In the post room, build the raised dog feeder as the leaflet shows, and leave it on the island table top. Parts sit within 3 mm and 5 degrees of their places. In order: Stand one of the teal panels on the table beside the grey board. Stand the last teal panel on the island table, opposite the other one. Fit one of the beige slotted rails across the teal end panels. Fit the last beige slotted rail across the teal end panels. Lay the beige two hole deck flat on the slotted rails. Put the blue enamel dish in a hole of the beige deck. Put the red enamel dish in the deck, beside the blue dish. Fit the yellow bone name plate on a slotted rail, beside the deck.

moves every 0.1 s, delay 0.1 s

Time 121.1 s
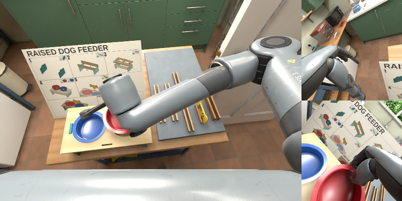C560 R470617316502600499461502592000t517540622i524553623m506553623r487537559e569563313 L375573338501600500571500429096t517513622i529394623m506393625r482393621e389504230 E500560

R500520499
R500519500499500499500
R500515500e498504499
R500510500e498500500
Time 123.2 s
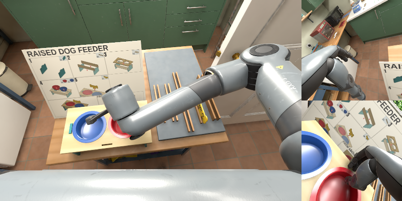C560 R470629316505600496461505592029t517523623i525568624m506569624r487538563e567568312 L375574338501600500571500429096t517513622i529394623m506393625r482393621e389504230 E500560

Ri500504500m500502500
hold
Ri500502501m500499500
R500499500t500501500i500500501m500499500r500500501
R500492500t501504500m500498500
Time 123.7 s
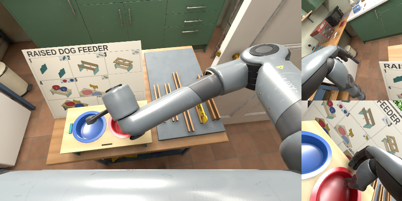C560 R470629316505600496461505592034t517521623i526572624m506572624r487540566e567568312 L375574338501600500571500429096t517513622i529394623m506393625r482393621e389504230 E500560

R500485500t501511499i500496499m500495499r500501498
R500480500t500500501i500498499m500499500r500501500
R500479500500498500500t500497500i500499500m500501500
R501482501500493500500r500499501
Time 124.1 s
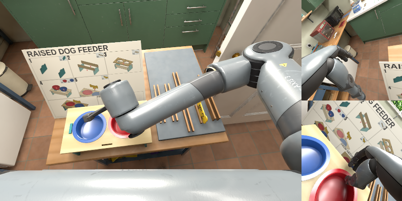C560 R470623316505600496461505592025t517528623i526570624m506569624r487541565e568565313 L375574338501600500571500429096t517513622i529394623m506393625r482393621e389504230 E500560

R503486502500489500500
R507488504501485501500t500499500e520484499
R511489506501482501500
R518493511500482501500
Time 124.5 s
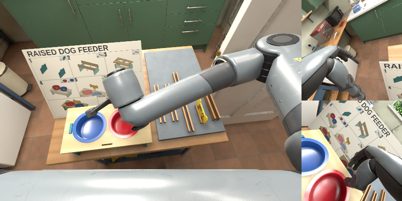C560 R472617317505600498447505585032t517523623i526571625m506571624r487540567e573560313 L375574338501600500571500429096t517513622i529394623m506393625r482393621e389504230 E500560

R523496515499482501500
R531502520499482501500
R537507524500483501500
R541511526500484501500e540485477
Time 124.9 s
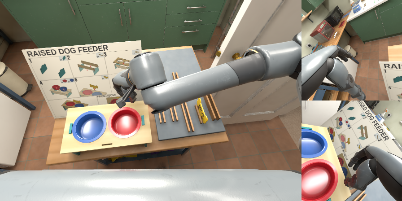C560 R481615323505600499426504567032t517522623i526571625m506571624r487540566e588554308 L375574338501600500571500429096t517513622i529394623m506393625r482393621e389504230 E500560

R543513526500485501500e533482478
R546512523500485501500e531479476
R549510517500485501500e528478475
R551507510500485501500e524474475
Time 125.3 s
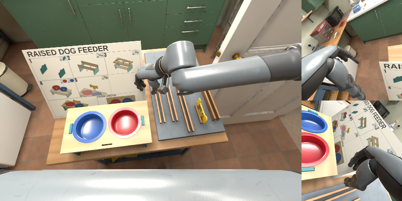C560 R500620334504600500412503548032t517522623i526571625m506571624r487540566e604547298 L375574338501600500571500429096t517513622i529394623m506393625r482393621e389504230 E500560

R552504503500485501500
R552500494500484500500
R551498486500484500500
R548494481500485500500
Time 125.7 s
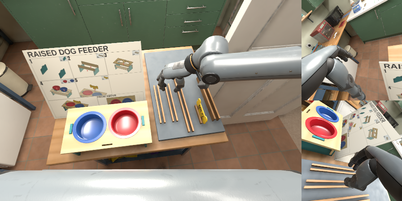C560 R523623336502600501404502527032t517522623i526571625m506571624r487540566e614537286 L375574338501600500571500429096t517513622i529394623m506393625r482393621e389504230 E500560

R547495476499485500500
R546499474499484500500
R544505475499484500500
R535514481499485500500
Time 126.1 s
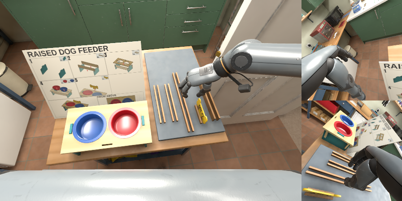C560 R544621327501600502400501506032t517522623i526571625m506571624r487540566e622532270 L375574338501600500571500429096t517513622i529394623m506393625r482393621e389504231 E500560

R525522486498487500500
R513523492498491500500
R505518497499495500500
R502509500
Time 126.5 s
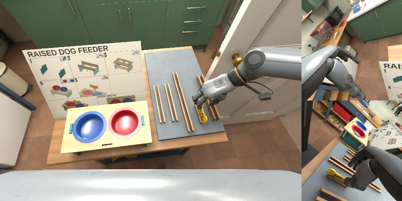C560 R555629321500600501401500488032t517522623i526571625m506571624r487540566e624534266 L375574338501600500571500429096t517513622i529394623m506393625r482393621e389504231 E500560

R500503499500499499500
R500500499
hold
R500501500t500502500i500497500m500497500
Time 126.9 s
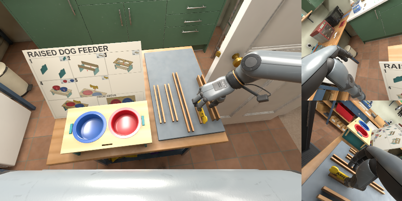C560 R556631321500600501401500486032t517522623i526571625m506571624r487540566e623535267 L375574338501600500571500429096t517513622i529394623m506393625r482393621e389504231 E500560

R500506501t500505500i499494500m500495500
R500513501500499500500
R500519501t500504500i499494500m500495500
R500522500t500503500i499494500m500495500e496509512
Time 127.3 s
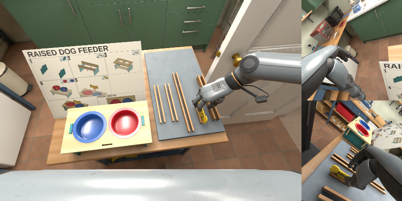C560 R556634321500600500401501485024t517526623i525566625m506567624r487540566e623537268 L375574338501600500571500429096t517513622i529394623m506393625r482393621e389504230 E500560

R501520500t500503500i499494500m500495500
R500513501t500503500i499494500m500495500
R500507499t500504500i499494500m500495500
Rt500504500i499494499m500495500
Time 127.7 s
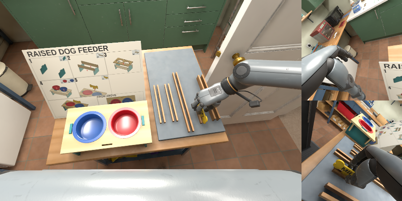C560 R556642321500600500401501485014t517529623i525559625m506561625r487540566e622540272 L375574338501600500571500429096t517513622i529394623m506393625r482393621e389504230 E500560

Rt500504500i499494499m500495500
Rt500504500m500495500
Rt500504500m500495500
R500500501t500501500i500499500m500499500
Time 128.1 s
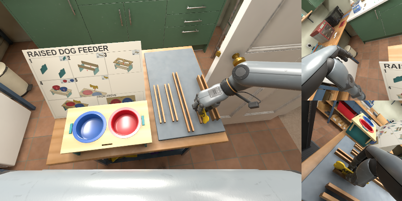C560 R556642321501600501401501485004t517534624i524553625m506555625r487540566e622540272 L375574338501600500571500429096t517513622i529394623m506393625r482393621e389504230 E500560

Rt502517493i499491496m500493495r500501499
Rt504534483i499482491m500485490r500500497
Rt507543473i498476486m500480486
Rt507541475r500500497
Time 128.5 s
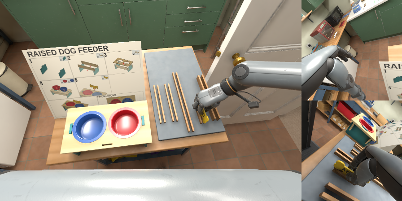C560 R556642321500600501401501485000t517537623i524552624m506552623r487540565e622540272 L375574338501600500571500429096t517513622i529394623m506393625r482393621e389504230 E500560

Ri498475486m500480487r500500497
Rr500500497
Rt509540475r500497497
hold
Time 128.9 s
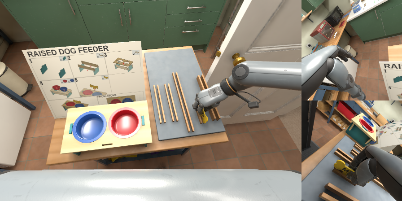C560 R556642321500600500401500485000t517538622i524552624m506552623r487540561e622540272 L375574338501600500571500429096t517513622i529394623m506393625r482393621e389504230 E500560

Rt508540476
hold
hold
R501500500500500499500
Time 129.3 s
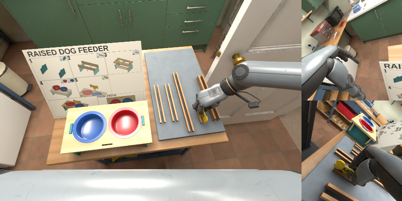C560 R556642321500600500401500485000t517538622i524552624m506552623r487537559e622540272 L375574338501600500571500429096t517513622i529394623m506393625r482393621e389504230 E500560

hold
hold
hold
hold
R501492500500500500500
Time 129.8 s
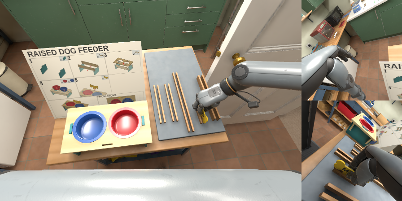C560 R556642321501600500401501485000t517538622i524552624m506552623r487537559e622540272 L375574338501600500571500429096t517513622i529394623m506393625r482393621e389504230 E500560

R501483500
R500476500500498500500
R498470499500494500500
R491464496499489500500
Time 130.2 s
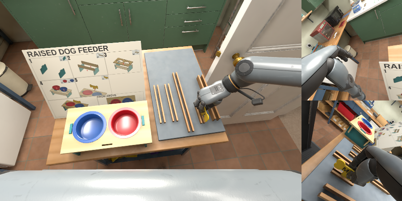C560 R556636321501600501401501484000t517538622i524552624m506552623r487537559e623537270 L375574338501600500571500429096t517513622i529394623m506393625r482393621e389504230 E500560

R483461494499485500500
R474466491500483500500e494491510
R466475488500482500500e491494518
R460485485499482500500
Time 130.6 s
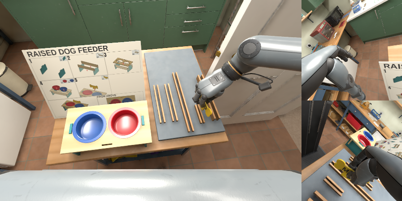C560 R549621318501600501407501464000t517538622i524552624m506552623r487537559e622533271 L375574338501600500571500429096t517513622i529394623m506393625r482393621e389504230 E500560

R456492483499481500500
R453497482500481500500
R452499482500482501500e474507539
R451497481500482501500
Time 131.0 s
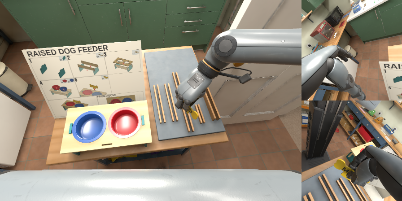C560 R530616311501600500421501439000t517538622i524552624m506552623r487537559e615534284 L375574338501600500571500429096t517513622i529394623m506393625r482393621e389504230 E500560

R451495481500482501500
R451493480500482501500
R452490480500482500500e455503535
R453487480500482500500e453500531
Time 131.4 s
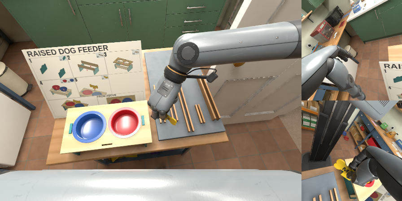C560 R509614303501600500440501420000t517538622i524552624m506552623r487537559e600538300 L375574338501600500571500429096t517513622i529394623m506393625r482393621e389504230 E500560

R453485480499483501500e452500526
R453484480499483501500
R454484480500482501500
R457487480500482501500
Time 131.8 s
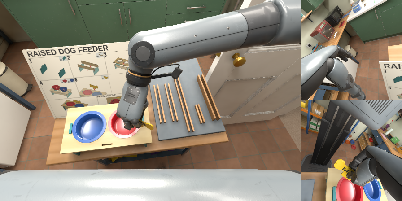C560 R488608294501600500463500407000t517538622i524552624m506552623r487537559e578538312 L375574338501600500571500429096t517513622i529394623m506393625r482393621e389504230 E500560

R459492481500482500500e444503509
R463502483500482500500e446504504 Le500500500
R468512486500482501500e452509500
R477522490500484501500
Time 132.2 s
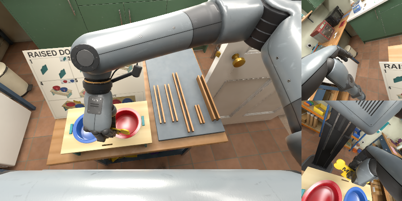C560 R470606286501600500490500400000t517538622i524552624m506552623r487537559e554540316 L375574338501600500571500429096t517513622i529394623m506393625r482393621e389504230 E500560

R485527494500487501500
R493525496500491501500
R498518499500494501500
R500509500
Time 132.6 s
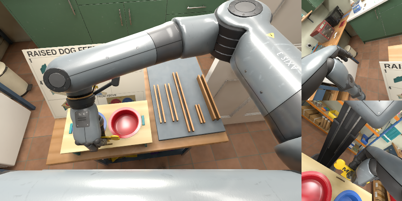C560 R463615282501600500510500401000t517538622i524552624m506552623r487537559e541547315 L375574338501600500571500429096t517513622i529394623m506393625r482393621e389504230 E500560

hold
hold
hold
R500505500500499498500
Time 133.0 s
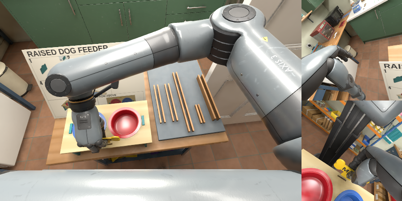C560 R462618282500600500513500401000t517538622i524552624m506552623r487537559e540548315 L375574338501600500571500429096t517513622i529394623m506393625r482393621e389504230 E500560

R500510500499497497500
R499511499499497497500e488503497
R499509500499498497500
R499505500
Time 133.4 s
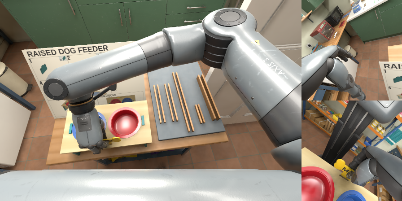C560 R462622282504600499516498401000t517538622i524552624m506552623r487537559e537550314 L375574338501600500571500429096t517513622i529394623m506393625r482393621e389504230 E500560

hold
hold
hold
R500501500500499499500
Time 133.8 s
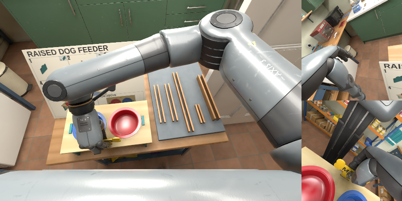C560 R462622282505600498517497401000t517538622i524552624m506552623r487537559e536550314 L375574338501600500571500429096t517513622i529394623m506393625r482393621e389504230 E500560

hold
R500502500
R500502500
R500502500
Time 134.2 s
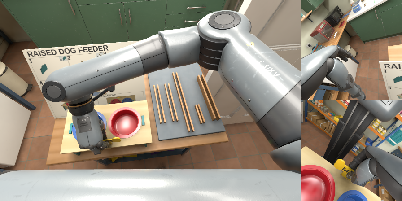C560 R462623282506600498517497402000t517538622i524552624m506552623r487537559e535550313 L375574338501600500571500429096t517513622i529394623m506393625r482393621e389504230 E500560

R500502500
R500503500
R500503500
R500503500
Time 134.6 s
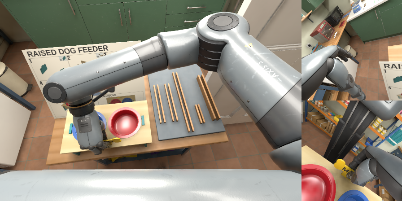C560 R462624282506600498518497402000t517538622i524552624m506552623r487537559e535551313 L375574338501600500571500429096t517513622i529394623m506393625r482393621e389504230 E500560

R500504500
R501505500
R501506500
R500505500
